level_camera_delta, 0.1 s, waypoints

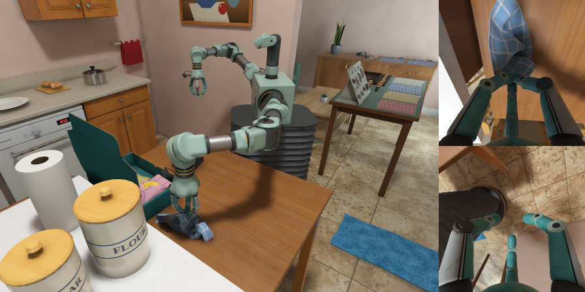R -146 527 1622, 0 98 -18, -1 18 98, 45, tips 0 -31 147, 26 16 147, -26 15 147. L -115 600 621, -3 100 -3, 11 4 99, 0, tips 0 9 145, 5 1 146, -9 -5 147. Base. Camera 710, -1 50 87, 100 1 0

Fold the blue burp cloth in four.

R500500500500499500501t500500500i501500500m500500500 L505491502499498500539t500473481i466516466m536521466 B500500500
